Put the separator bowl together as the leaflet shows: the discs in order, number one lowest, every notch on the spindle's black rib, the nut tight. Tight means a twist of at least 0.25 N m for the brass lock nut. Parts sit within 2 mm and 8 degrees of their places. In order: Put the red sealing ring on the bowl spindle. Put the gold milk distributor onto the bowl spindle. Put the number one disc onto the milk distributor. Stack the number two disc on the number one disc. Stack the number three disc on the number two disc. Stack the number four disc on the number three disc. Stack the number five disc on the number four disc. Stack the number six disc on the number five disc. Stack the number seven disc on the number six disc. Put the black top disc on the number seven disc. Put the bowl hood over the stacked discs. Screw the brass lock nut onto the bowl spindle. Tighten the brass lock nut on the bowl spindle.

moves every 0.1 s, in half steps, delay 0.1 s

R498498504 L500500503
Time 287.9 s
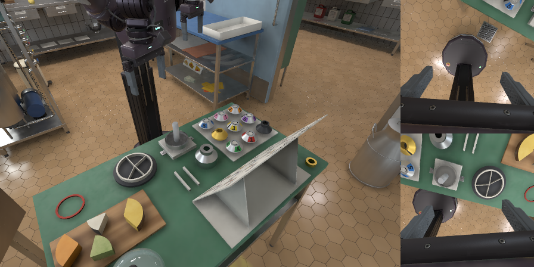C542 R462582396500600500447500415110e397506433 L492581504500600500447500415110e496484582

B501500496
L498498504 B504499485
B507497471
B510495458
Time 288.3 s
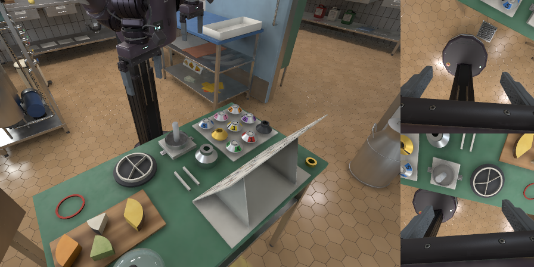C542 R456582394500600500443500418110e393506434 L491581501500600500443500418110e499484578

B513494446
B516493437
B517493432
B517493430
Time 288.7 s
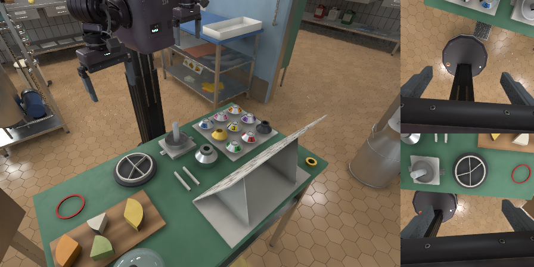C542 R435582385500600500431500428110e381506435 L486581485500600500431500428110e505484563

B517492431
B516493435
B514494441
B512495451
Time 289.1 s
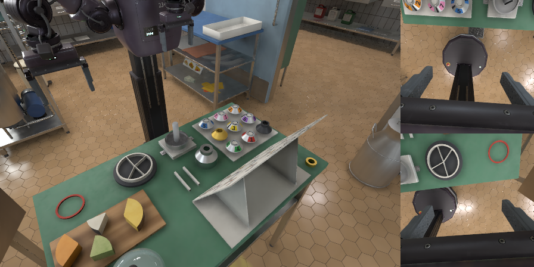C542 R406582381500600500417501444110e363506440 L477581467500600500417500444110e512484540

B509496464
B506498477
B502499490
R504496505
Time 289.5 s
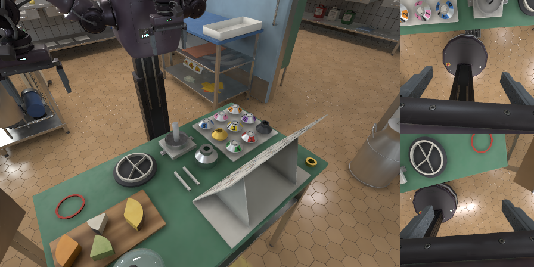C542 R391582380501600500412501452110e353506445 L471581459500600500412501452110e513484526

hold
hold
hold
hold
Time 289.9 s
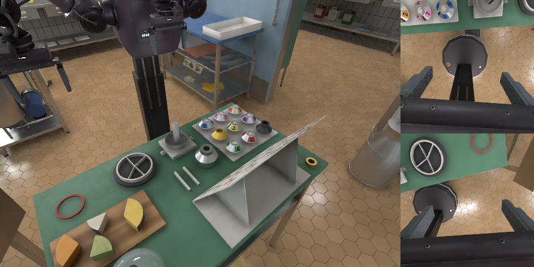C542 R392582381500600500412500452110e353506445 L471581460500600500412500452110e513484526

hold
hold
hold
R501498504
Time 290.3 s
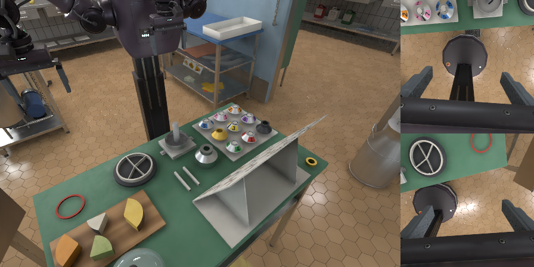C542 R392582380500600500412500452110e353506445 L471581460500600500412500452110e513484526

R497498502
R490500500500504497500
R482500499499506496500
R473500498498506494500
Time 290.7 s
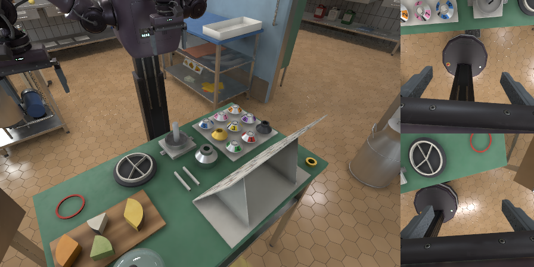C542 R390582380502600500411502454110e353507445 L471581460500600500412500452110e513484525

R468500497498508491500e480510510
R463502498498512491500e477512513
R459506499498512491500e473518513
R457512500499512488500e468524514
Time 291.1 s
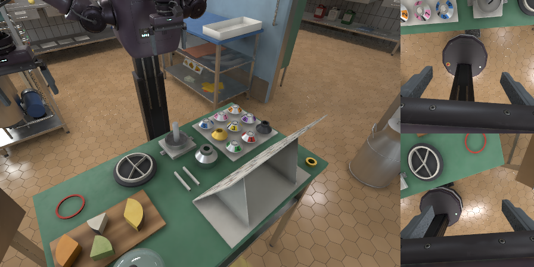C542 R382583379508600499408507461110e347510448 L471581460500600500412500452110e513484525

R456518501499514486500e464530515
R454526502501514484500e463536514
R457534503502512483500e464542512
R464542505503512480500e466548511
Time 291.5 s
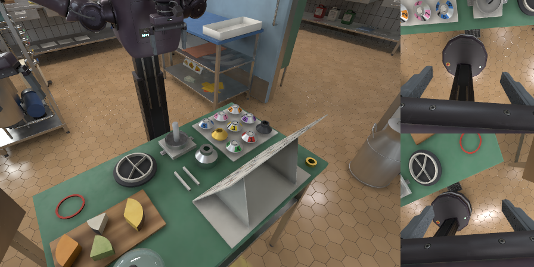C542 R372588378520598498406518470110e338517452 L471581460500600500412500452110e513484525

R472548506503512480500e468552507
R482556506504508479500e470558503
R493564508504506479500e475564497
R509568508506504478500e480570493
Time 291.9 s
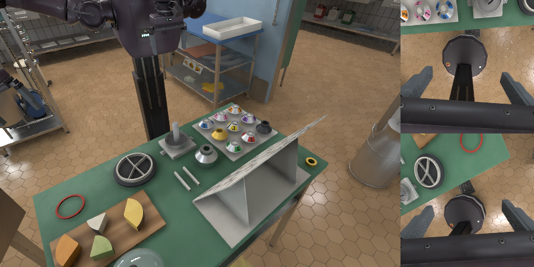C542 R366601379536593498409534478110e331528454 L471581460500600500412500452110e513484526

R524572509507500480500e486570488
R538572506505498481500e497572477
R555570506505494481500e504572472
R568566503505490484500e512566463
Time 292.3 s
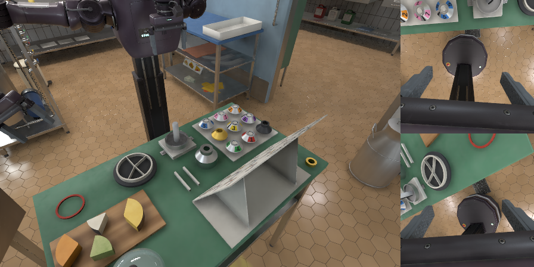C542 R373617379550586503416550480110e327544452 L471581460500600500412500452110e513484526

R579562505503486485500
R588554503502482486500
R592548502503480490500e537552446
R594538501500478493500e543534447
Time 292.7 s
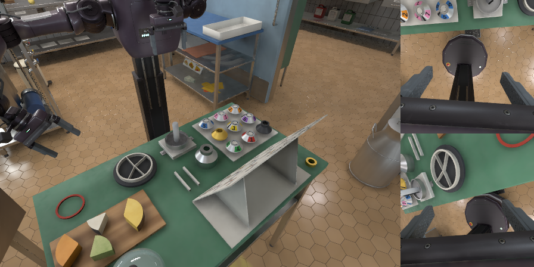C542 R391631380559580513425560472110e331557444 L471581460500600500412500452110e513484526

R602528498496474495500e552522440
R593522497496474501500e558512441
R583514497492476503500e554502446
R572506492489476506500e555492450
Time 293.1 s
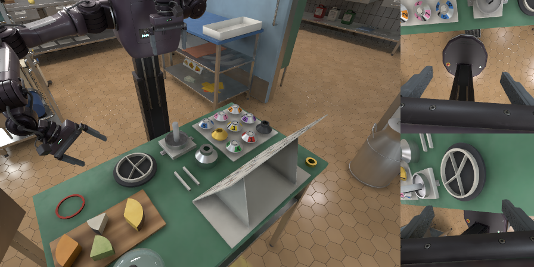C542 R414637378556580523434560455110e345562429 L471581460500600500412500452110e513484526

R557504489490478510500e559484452
R539502485491484517500e557476456
R517502479490490523500e552470465
R498502474489494526500e547466469
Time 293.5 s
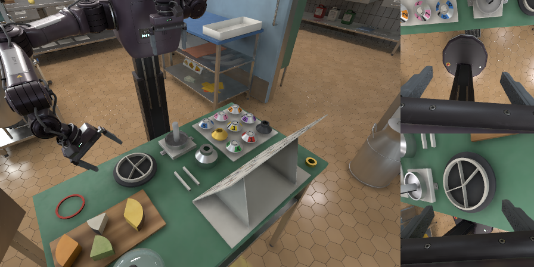C542 R423638375545586524435550443110e354559422 L471581460500600500412500452110e513484526

R485498471491498527500e546464475
R477492467489502526500e542464483
R472486463487502525500e537464486
R470480465487502525500e534464489
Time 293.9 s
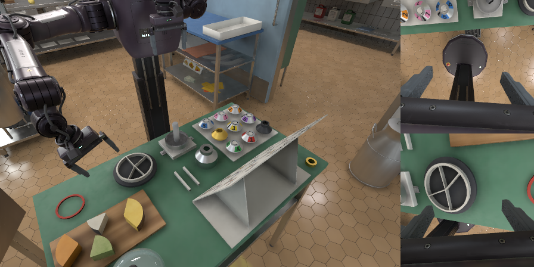C542 R419638367526595517427531439110e362551417 L471581460500600500412500452110e513484526

R469476466487504523500e531468491
R469474466487504520500e530472492
R470472468489504519500e531470494
R477474473489504516500e525476496
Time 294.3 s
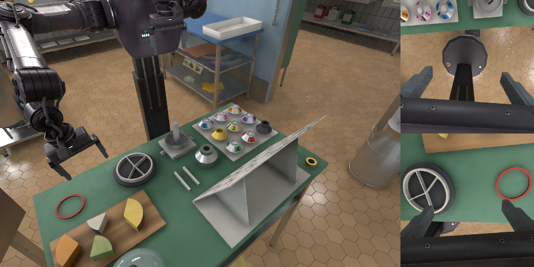C542 R412633358511599508422513439110e368543416 L471581460500600500412500452110e513484526

R480476477490502513500e520482497
R482478483493502510500e517482499
R487482490493502508500
R492490496496502505500
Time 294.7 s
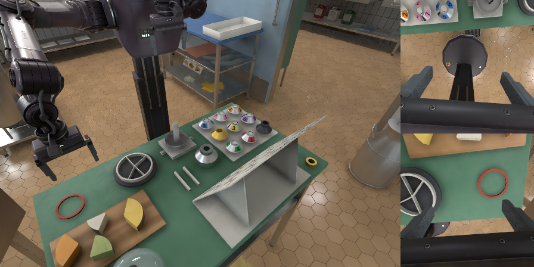C542 R407628353502600501420502440110e371538416 L471581460500600500412500452110e513484526

hold
hold
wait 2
R501496504
R502494506
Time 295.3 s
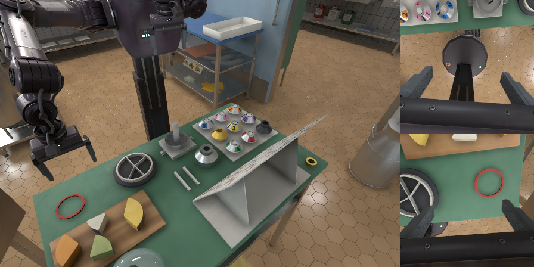C542 R406628352500600500419500441110e372537416 L471581460500600500412500452110e513484526

R502496506
hold
R501498504
hold
R498502504500500500460 L504502502500494500474
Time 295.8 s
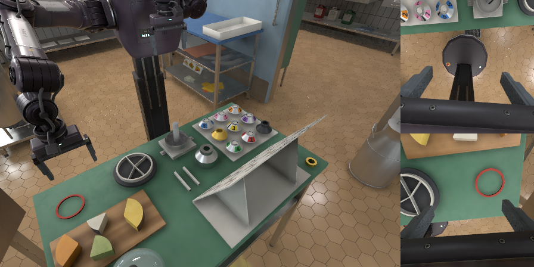C542 R407627353500600500419500441110e372537416 L471581460500600500412500452110e513484526

R494528502500500500460 L516512495500464500500e533518464
R488558501500500500460 L530526490500430500500e565540437
R485584497e500556490 L541534484500412500500e565546440
R482598496497500500460e500570490 L545536483500404500500
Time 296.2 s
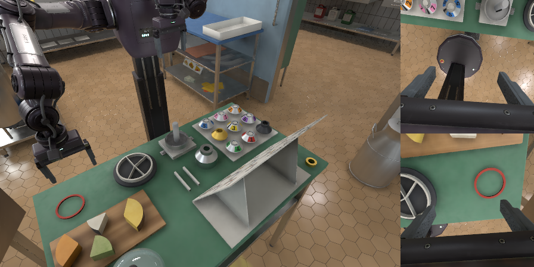C542 R405636353500600501420500441090e372544414 L475585458500600501435500424086e524491516

R480586500498500501460e504556492 L543534484499402498500
R486556501499500498460e508540494 L540532487499404498500
R492526503499500498470 L541534488500404500500
L543534487500402500500
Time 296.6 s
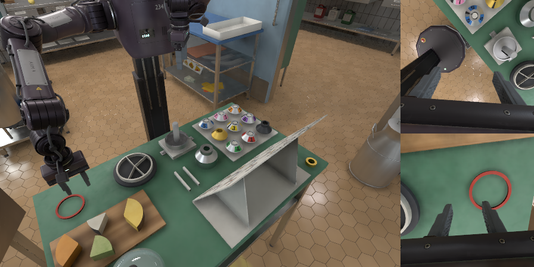C542 R401653351500600500419500441032e371553414 L485593453500600501505501400084e532498511

R502498503 L545534486499402498500
L545536483499402498500
L542536483499402498500e524532479
L541534484499402498500e522530483
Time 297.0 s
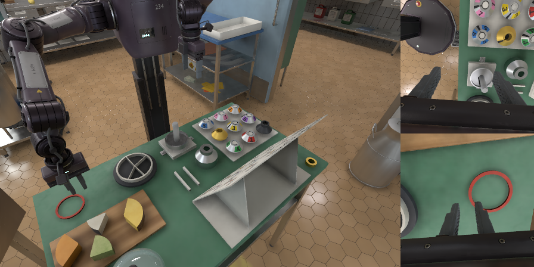C542 R401654351500600500420500441024e372553414 L494600450500600501566501425084e537504507

L542534486499402498500e523534485
L543534487500404500500e525536486
L543534484498404501500e522536486
L543536484499402498500
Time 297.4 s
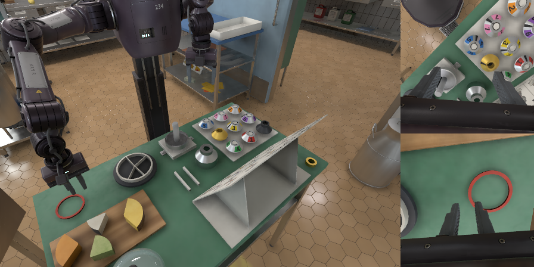C542 R401654352500600500420500441024e371553414 L503608446500600501600500491084e542511504

L542536486499402498500
L541534484500402500500
L542534483500402500500
L543534484499402498500e511534489
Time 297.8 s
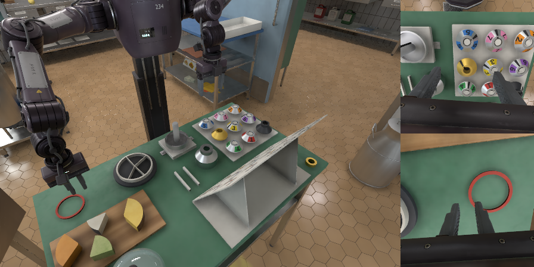C542 R401654351500600500420500441024e371553414 L512616441500600501578500562084e548520502

L543534484499404498500e510532490
L543534484500404500500e511538489
L542534486500402500500e511540489
L542534486499402498500e507532490
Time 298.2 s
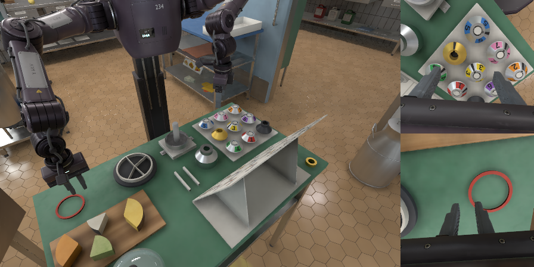C542 R401654351500600500420500441024e371553414 L523625436499600501504499600084e552530500

L543534484499402498500e503528488
L543534484499402498500
L541534484500404500500
L542534486498404501500
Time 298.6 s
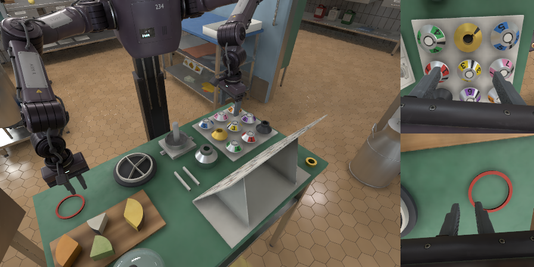C542 R401654351500600500420500441024e371553414 L531632433500600500442500581084e553535499

L539530485499412498500
L533526490500426500500e495528484
L516514495500458500500
L506502501499488498500
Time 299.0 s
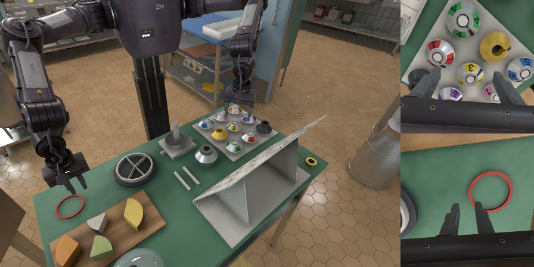C542 R401654351500600500420500441024e371553414 L540640429499600501403499523084e554544497

hold
hold
hold
hold
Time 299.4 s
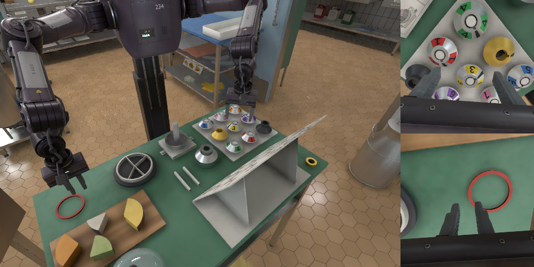C542 R401654352500600500420500441024e371553414 L540640429500600500402500522084e554543497

L501500504
L500498507
hold
hold
hold
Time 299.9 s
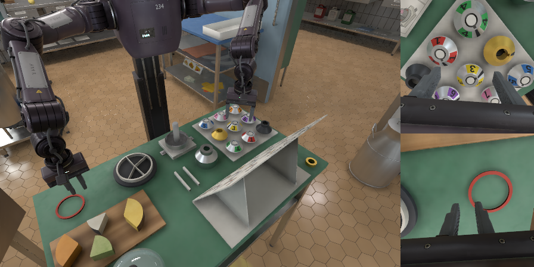C542 R401654351500600500420500441024e371553414 L541640429500600500402500522084e554543498

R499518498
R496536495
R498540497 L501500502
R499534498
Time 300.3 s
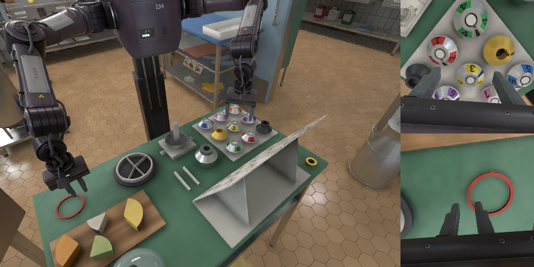C542 R400658351500600500419500441024e373555413 L541640429500600500402500522084e554543498

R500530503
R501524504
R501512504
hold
